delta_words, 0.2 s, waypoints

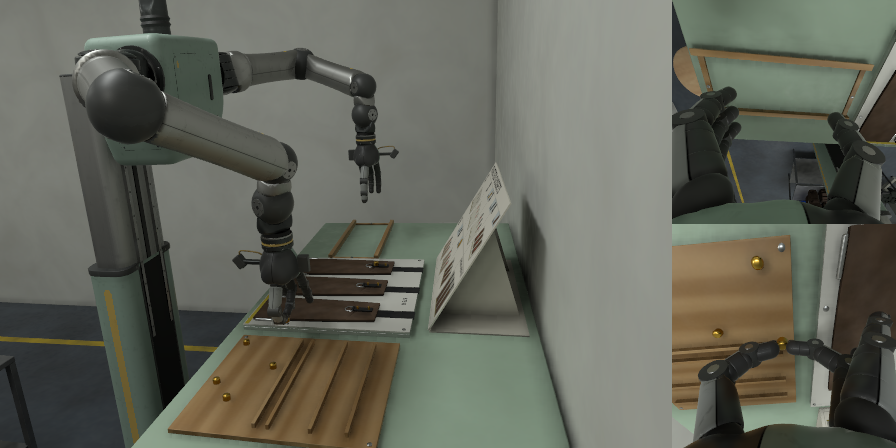R -127 456 943, 1 100 2, 23 -2 97, 6, tips 0 -14 129, 23 94 137, 0 10 131, -23 88 140. L 74 360 1575, -1 100 -1, -22 -1 -98, 105, tips 0 62 145, 23 -60 147, 0 -61 146, -23 -61 146. Base. Camera 505, -2 28 96, 100 6 0

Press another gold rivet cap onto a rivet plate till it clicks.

R right 28 away 45 tipaway 0 close 6t500503498i500500500m500496498r500501499 L right 0 tipaway 0 open 1t500501500i500500500m500500500r500500500 B500500500
